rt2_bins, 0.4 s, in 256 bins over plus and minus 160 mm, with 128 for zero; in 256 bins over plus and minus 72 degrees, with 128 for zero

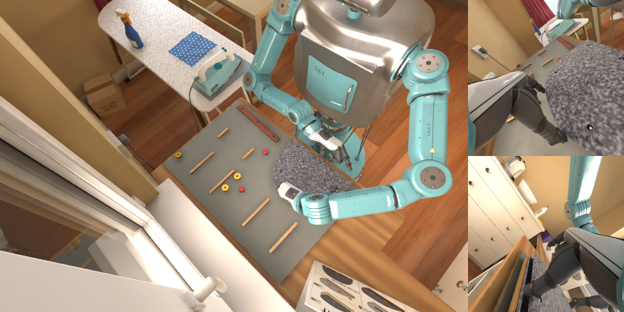R 324 187 83, 23 52 -82, -5 85 52, 67, tips 18 -8 123, 15 105 124, 6 44 75. L 519 149 62, -13 -6 -99, -10 99 -4, 66, tips 15 10 122, 16 -98 125, 6 -44 75. Base. Camera 816 344 1043, -25 -41 -88, -71 69 -12

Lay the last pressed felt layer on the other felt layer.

0 126 128 119 128 128 128 79 128 128 128 128 128 128 128 128 128 131 128 120 128 128 128 92 128 128 128 127 129 129 128 128 128 128 128 128
